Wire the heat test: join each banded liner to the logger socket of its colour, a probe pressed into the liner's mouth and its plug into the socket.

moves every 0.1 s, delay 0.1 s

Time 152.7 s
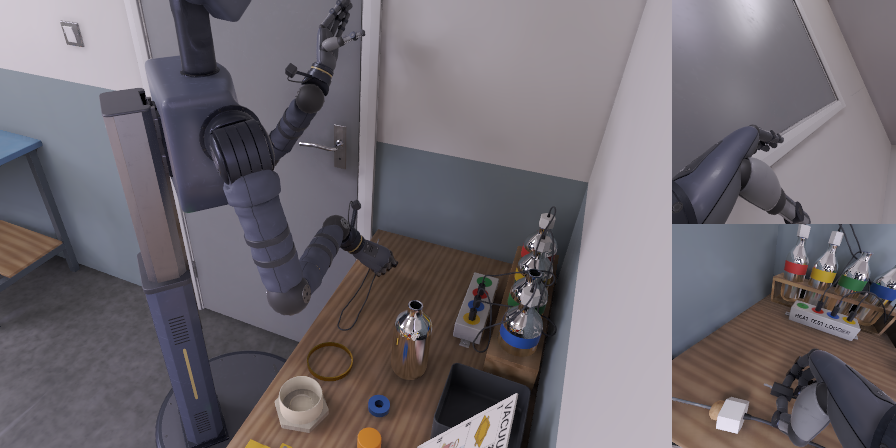C534 R533736542517591539592500460005t518532607i518559608m507544566r490540559l479540553e473686458 L511571580577436495533547418096t515512623i521394624m504394625r487393622l472396602e447674601

hold
Rm500501499r500501499
hold
hold
R504496499497498499500
R508490499493496498500e513497502
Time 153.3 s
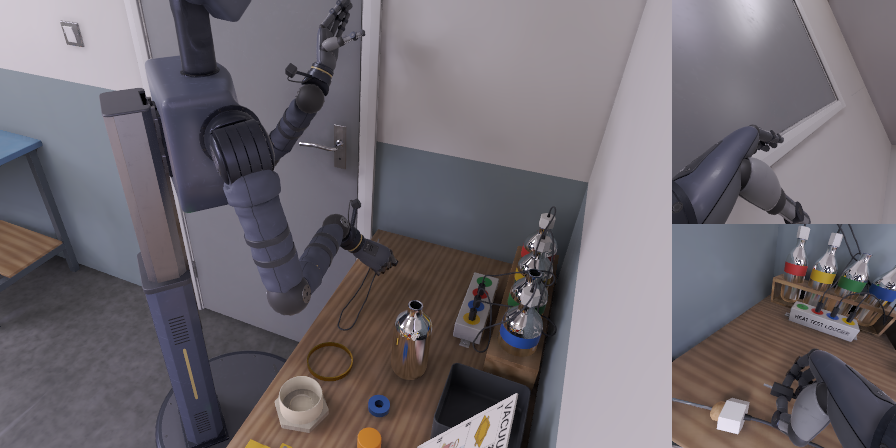C534 R534736542517591537592499461005t518532607i518559608m507544564r490542558l479541552e474686458 L510571580577436495533547418096t515512623i521394624m504394625r487393622l472396602e447674601

R512485498489494498500e518496503
R515483497486492497500e520495505
R516481498485491496500e521494506
R516480498484491496500
R517480497484491497500
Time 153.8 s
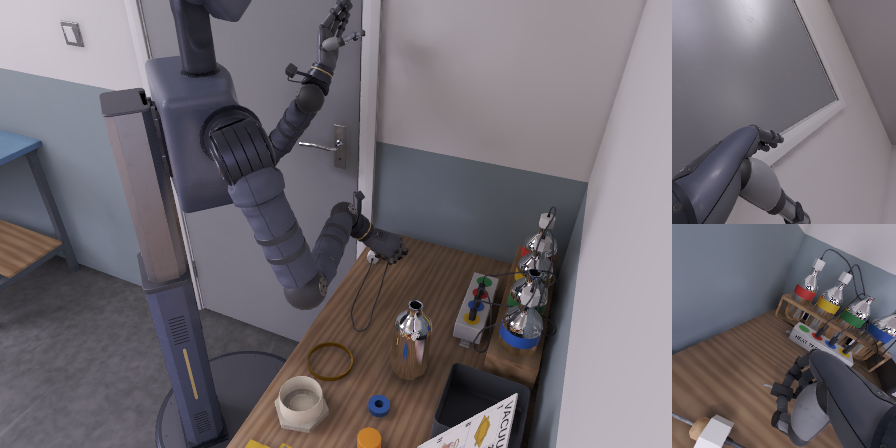C534 R541727540519597516596485476005t518532607i518559608m507544564r490542558l479541552e484683460 L511571580577436495533547418096t515512623i521394624m504394625r487393622l472396602e447674601

R518481497484491497500
R518482497484491496500
R518484496484491496500
R518486495483491496500
R519488496483491496500
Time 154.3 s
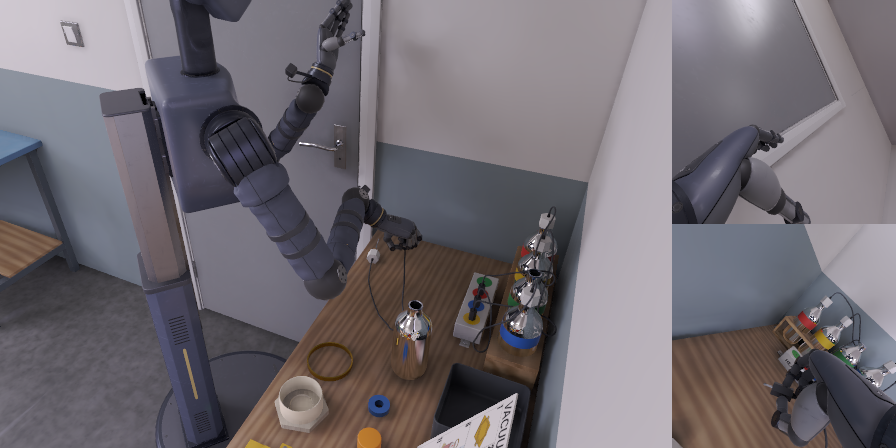C534 R553717536525596486597475502005t518532607i518559608m507544564r490542558l479541552e495678463 L511571580577436495533547418096t515512623i521394624m504394625r487393622l472396602e447674601

R520490496484491496500
R520491495485491496500e520488501
R521493494484491496500
R522495494484490496500
R521497494484490497500
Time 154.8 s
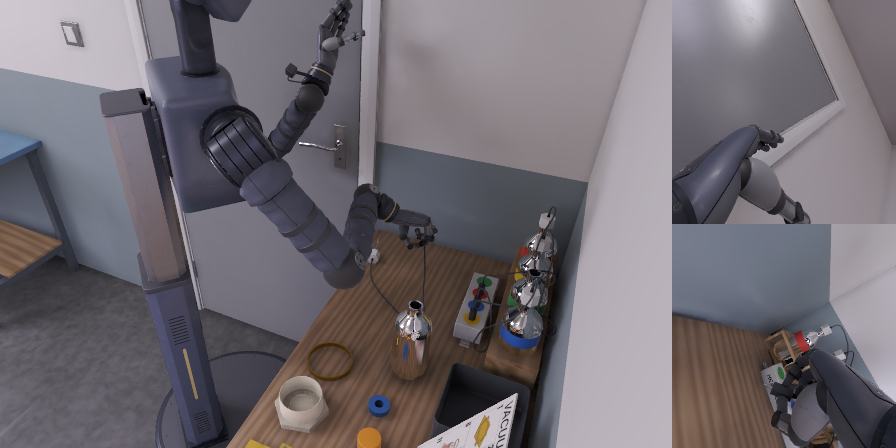C534 R563713533535587466593472524005t518532607i518559608m507544564r490542558l479541552e505672464 L511571580577436495533547418096t515512623i521394624m504394625r487393622l472396602e447674601

R522498494484491496500
R523499493484491496500
R523501493484491496500
R524502492484491496500
R524503492485491496500
